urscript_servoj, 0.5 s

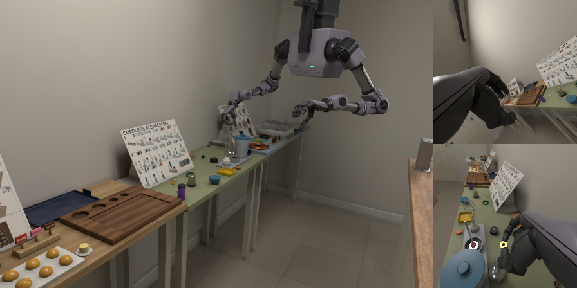R joints -32 41 121 42 -44 29, 335 -331 985, -5 42 -90, 99 -6 -8, 3, tips 14 33 108, 22 57 110, 5 45 64, -12 43 57, -28 40 52. L joints -40 17 139 0 -19 5, 370 281 1144, 67 -2 -74, -72 22 -66, 40, tips 15 -19 124, 23 -74 125, 5 -75 125, -13 -75 122, -34 -75 109. Torso joints 648. Base. Camera 1479 1340 1393, -51 -82 -26, -85 52 6
servoj([-0.5574, 0.7227, 2.1140, 0.7361, -0.7686, 0.5088]) # right
rq_move(248) # right
set_thumb([0.014, 0.033, 0.108]) # right
set_index([0.022, 0.057, 0.110]) # right
set_middle([0.005, 0.045, 0.064]) # right
set_ring([-0.012, 0.043, 0.057]) # right
set_little([-0.028, 0.040, 0.052]) # right
servoj([-0.6997, 0.2979, 2.4233, 0.0017, -0.3352, 0.0923]) # left
rq_move(148) # left
set_thumb([0.015, -0.019, 0.124]) # left
set_index([0.023, -0.074, 0.125]) # left
set_middle([0.005, -0.075, 0.125]) # left
set_ring([-0.013, -0.075, 0.122]) # left
set_little([-0.034, -0.075, 0.109]) # left
set_torso([0.648])
set_base([0.000, 0.000, 0.0000])

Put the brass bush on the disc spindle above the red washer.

servoj([-0.2833, 0.5927, 1.9572, 1.2131, -1.0805, 0.0961]) # right
rq_move(255) # right
set_thumb([0.015, 0.038, 0.106]) # right
set_index([0.021, 0.051, 0.107]) # right
set_ring([-0.012, 0.043, 0.056]) # right
set_little([-0.028, 0.040, 0.051]) # right
servoj([-0.6997, 0.3022, 2.4220, -0.0012, -0.3335, 0.0992]) # left
set_middle([0.005, -0.074, 0.125]) # left
set_ring([-0.014, -0.075, 0.122]) # left
set_little([-0.034, -0.075, 0.110]) # left
